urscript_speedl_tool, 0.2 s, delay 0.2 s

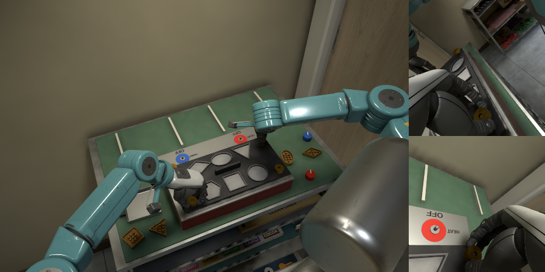R 151 750 683, 0 100 0, 30 0 96, 16, tips 9 32 124, 25 61 125, 7 65 125. L -59 750 465, 0 100 1, -91 0 -42, 15, tips 21 -33 124, 25 -64 125, 5 -61 124. Base. Camera 1683, -2 73 68, 100 3 0

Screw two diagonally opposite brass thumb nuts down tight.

speedl(in_tool([0.001, 0.002, -0.001, 0.00, 0.00, 0.04]), a=5) # right
rq_move(255) # right
set_thumb([0.005, 0.006, 0.000]) # right
set_index([0.000, 0.000, 0.000]) # right
set_middle([0.000, 0.000, 0.000]) # right
speedl(in_tool([0.000, 0.000, 0.000, 0.00, 0.00, 0.04]), a=5) # left
rq_move(255) # left
set_thumb([-0.009, 0.001, -0.001]) # left
set_index([0.000, 0.000, 0.000]) # left
set_middle([0.000, 0.000, 0.000]) # left
set_base([0.000, 0.000, 0.00])
